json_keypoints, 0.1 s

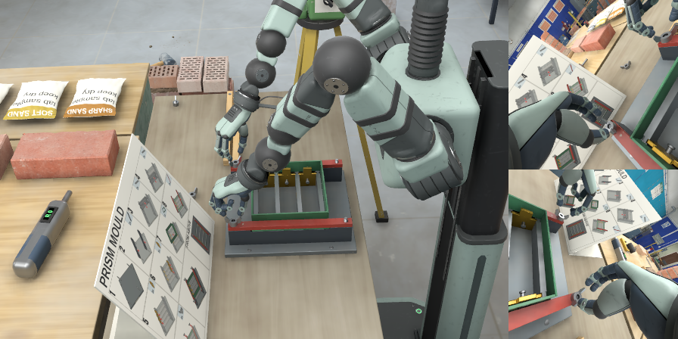R 453 -93 108, 0 -1 -100, 80 59 -1, 22, tips 12 22 104, 20 56 105, 5 56 105, -8 33 55. L 451 112 109, 0 -2 -100, -98 20 0, 22, tips 13 -22 105, 20 -57 105, 5 -56 105, -8 -33 55. Base. Camera 346 1166 1065, 4 -78 -63, -100 -1 -5
{"right": {"points": [452.9, -92.3, 228.1, 435.9, -105.6, 108.3, 469.5, -80.9, 108.0], "thumb": [12.0, 22.0, 104.2], "index": [19.6, 56.4, 105.5], "middle": [5.2, 56.3, 104.8], "ring": [-8.1, 33.5, 54.9]}, "left": {"points": [450.7, 113.8, 228.9, 430.3, 116.2, 108.8, 471.3, 107.7, 109.0], "thumb": [12.8, -22.0, 104.8], "index": [20.4, -56.6, 105.1], "middle": [5.2, -56.3, 105.1], "ring": [-8.0, -33.4, 55.2]}, "base": [0.0, 0.0, 0.000]}

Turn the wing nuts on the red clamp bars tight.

{"right": {"points": [454.8, -92.6, 227.5, 445.3, -112.2, 107.6, 464.3, -75.0, 107.3], "thumb": [12.1, 21.8, 104.2], "middle": [5.2, 56.2, 104.6], "ring": [-8.1, 33.5, 55.0]}, "left": {"points": [450.7, 112.7, 228.2, 431.2, 105.1, 108.2, 471.4, 115.0, 108.2], "thumb": [12.6, -22.0, 104.8], "index": [20.4, -56.4, 105.1], "middle": [5.1, -57.0, 105.0], "ring": [-8.0, -33.4, 55.3]}, "base": [0.0, 0.1, 0.000]}
